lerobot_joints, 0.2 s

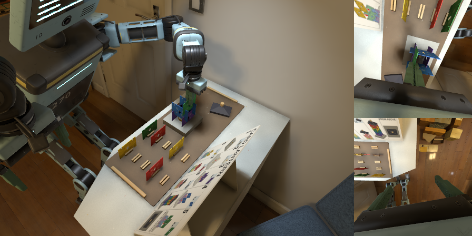R joints 158 60 -89 105 -62 115 -129, 421 -329 342, 0 0 -100, 0 -100 0, 110. L joints 127 38 -86 94 94 -97 -47, 549 195 151, 0 0 -100, -97 23 0, 1. Torso joints 340. Base. Camera 782 -450 757, -28 64 -72, 90 43 3
{"right_j1.pos": 157.7, "right_j2.pos": 59.9, "right_j3.pos": -89.2, "right_j4.pos": 104.9, "right_j5.pos": -62.4, "right_j6.pos": 115.3, "right_j7.pos": -128.6, "right_grip.pos": 100, "left_j1.pos": 126.6, "left_j2.pos": 37.6, "left_j3.pos": -85.6, "left_j4.pos": 93.7, "left_j5.pos": 94.2, "left_j6.pos": -97.3, "left_j7.pos": -46.8, "left_grip.pos": 1, "t1.pos": 340.4, "forward.pos": 0.0, "left.pos": 0.0, "turn_left.pos": 0.0}

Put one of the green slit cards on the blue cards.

{"right_j1.pos": 157.7, "right_j2.pos": 59.8, "right_j3.pos": -89.2, "right_j4.pos": 104.8, "right_j5.pos": -62.4, "right_j6.pos": 115.3, "right_j7.pos": -128.6, "right_grip.pos": 100, "left_j1.pos": 126.5, "left_j2.pos": 37.7, "left_j3.pos": -85.6, "left_j4.pos": 93.9, "left_j5.pos": 94.2, "left_j6.pos": -97.2, "left_j7.pos": -46.7, "left_grip.pos": 16, "t1.pos": 340.4, "forward.pos": 0.0, "left.pos": 0.0, "turn_left.pos": 0.0}
